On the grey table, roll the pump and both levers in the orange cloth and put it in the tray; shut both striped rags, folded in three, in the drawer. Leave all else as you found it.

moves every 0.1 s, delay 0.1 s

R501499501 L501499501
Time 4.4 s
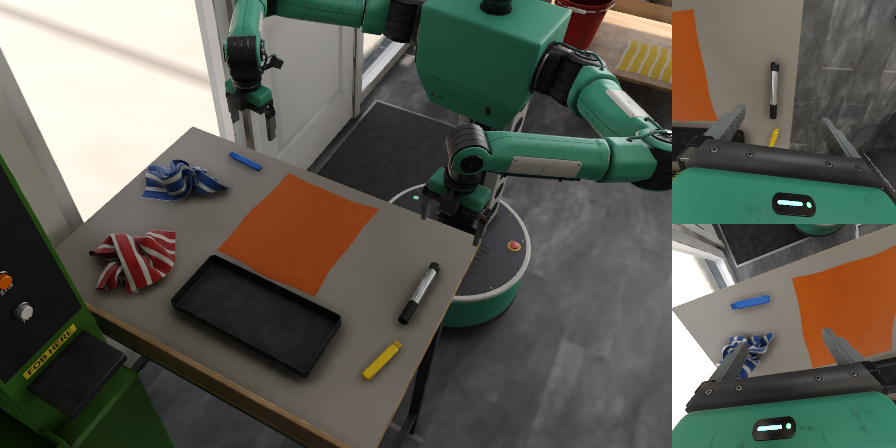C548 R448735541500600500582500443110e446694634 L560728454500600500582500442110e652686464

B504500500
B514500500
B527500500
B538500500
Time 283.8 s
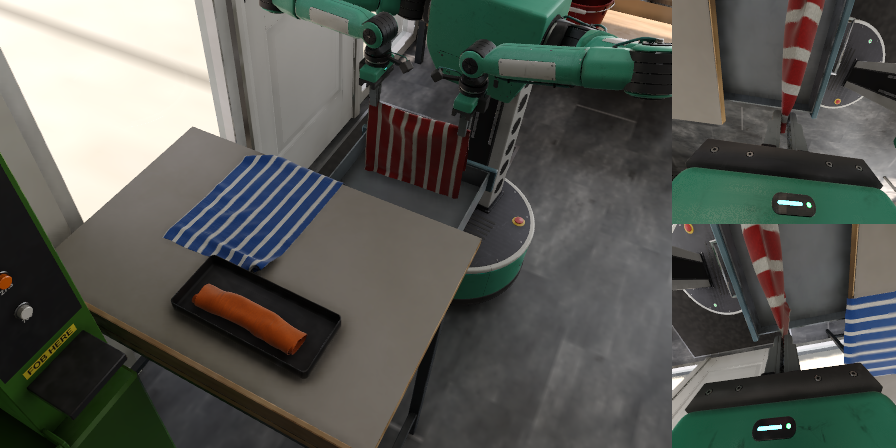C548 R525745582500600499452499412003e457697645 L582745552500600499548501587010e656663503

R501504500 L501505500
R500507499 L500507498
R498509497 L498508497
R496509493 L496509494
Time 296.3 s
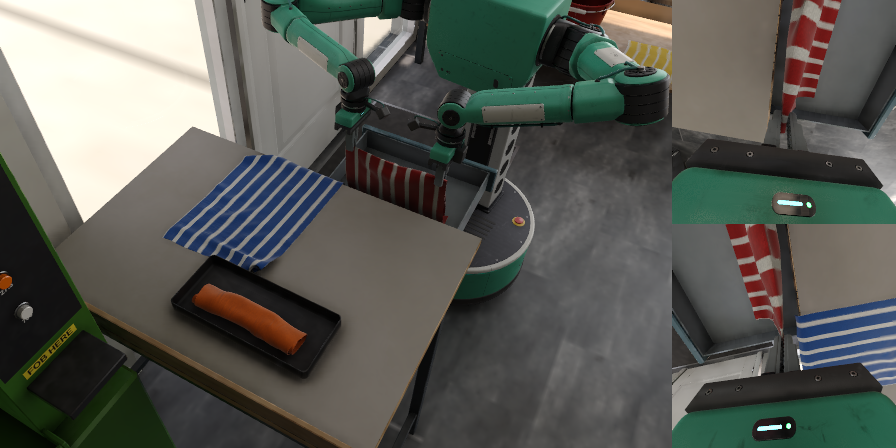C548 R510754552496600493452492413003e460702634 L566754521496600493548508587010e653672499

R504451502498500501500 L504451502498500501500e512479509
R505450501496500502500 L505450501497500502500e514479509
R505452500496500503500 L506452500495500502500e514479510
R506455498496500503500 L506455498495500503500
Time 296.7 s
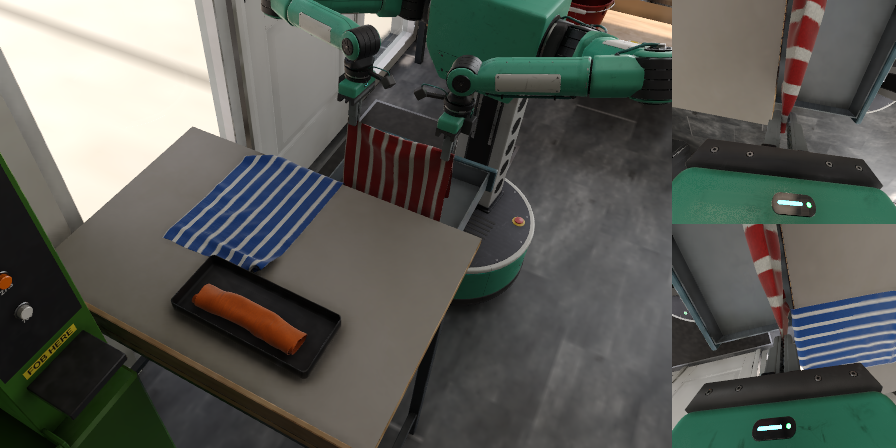C548 R511736553494599489452488413003e460695634 L567736522494599490548512587010e658665502

R505462493495500503500 L505461493495500503500
R503467485495500503500 L503467485495499502500
R499473471495500503500e511484481 L500473472495499502500
R496478459495500503500 L496478459495500503500
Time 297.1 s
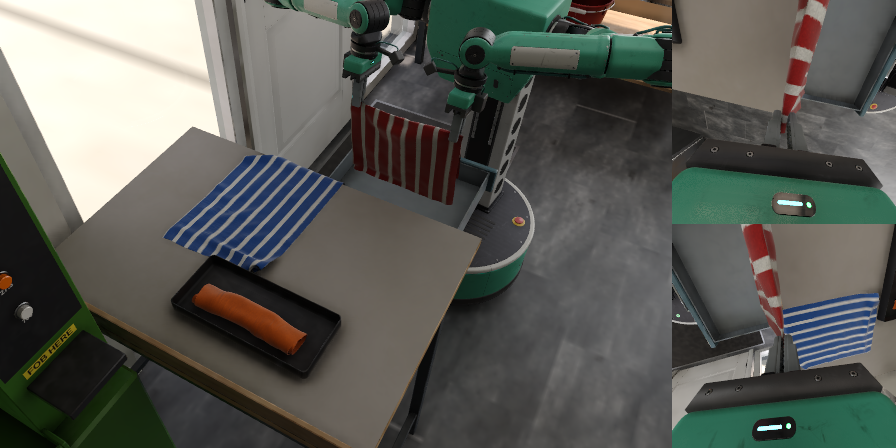C548 R513720548490598482453480414003e463687632 L569720517490598482547520586010e664659505

R494485453495500503500 L494486453495500503500e504504498
R493492453495500503500 L493493452495500503500e500505497
R490497454494500504500 L491497454494500503500e498506496
R489499453493500504500 L490499454493500503500e495508495
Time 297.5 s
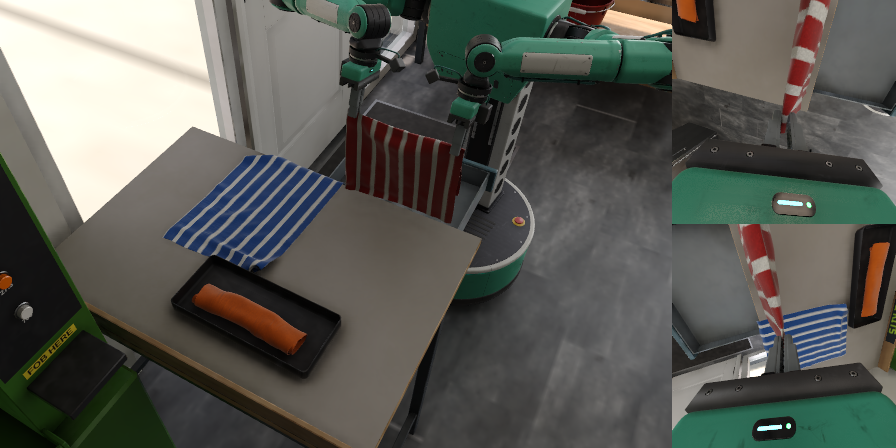C548 R509715525486596475454471416003e470682618 L565715494486596475546529584010e666660504

R488500452492500504500 L489500453493500504500e493509495
R487501452492500504500 L487500452493500504500e491509495
R486501453493500504500 L486501453492500504500e488509494
R485500455493500504500 L485501455492500504500e487509494
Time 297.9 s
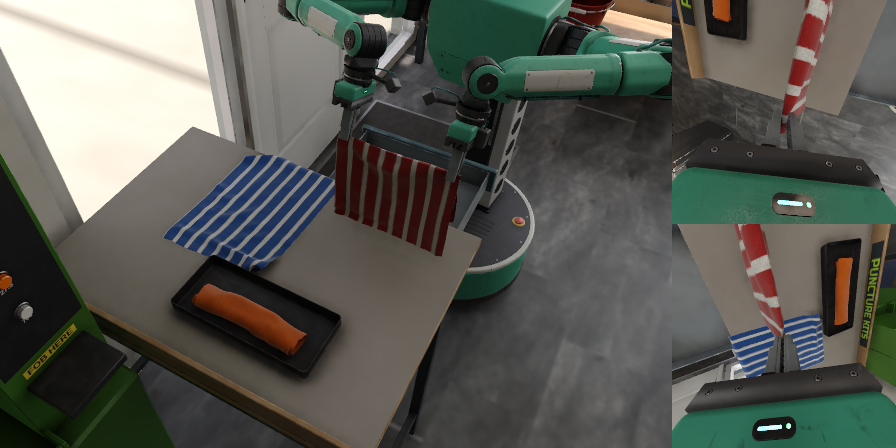C548 R504715504481592466455461420003e476683607 L560715473481592465544539580010e663664502

R484500458493500504500 L485501458493500504500e485509495
R483501461493500504500 L485500461494500504500
R483502462493500504500 L483501463494500503500
R482503463493500504500 L482502464493500503500
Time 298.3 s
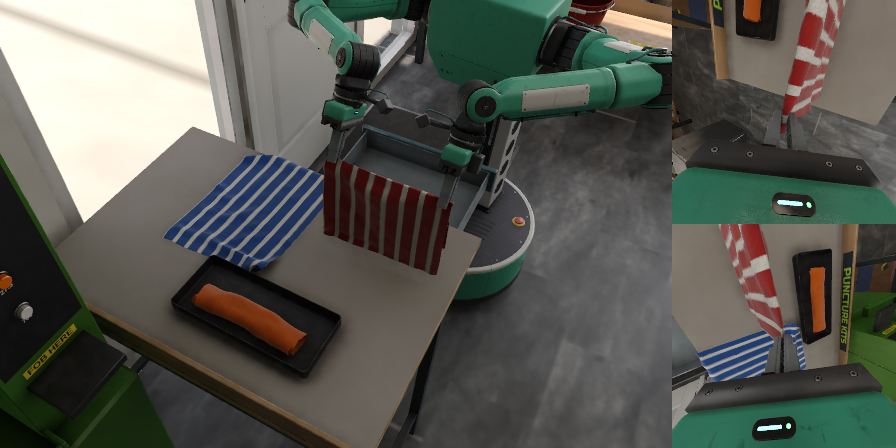C548 R497716486476587458458452424003e483685598 L553716455476587458542548577010e657667501

R481505463493499504500 L482504465493500504500
R482505464493499504500 L482505465494500504500
R484505467494500503500 L483505468494500503500
R485505471494500503500 L485505472494500503500
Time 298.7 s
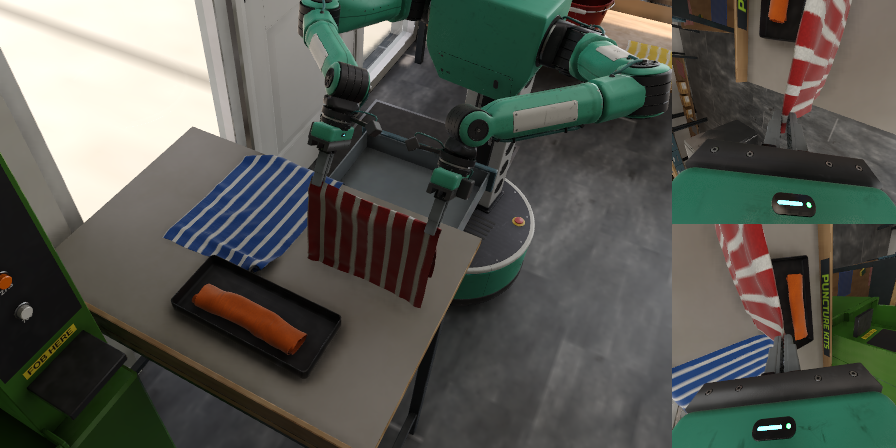C548 R490718471472582450460443428003e491688590 L546718440473582450540557572010e649672499

R487504477495500503500 L488503478495500503500e482508499
R490503484496500502500 L491502483497500502500
R494502492 L495500492498500501500
L498500499
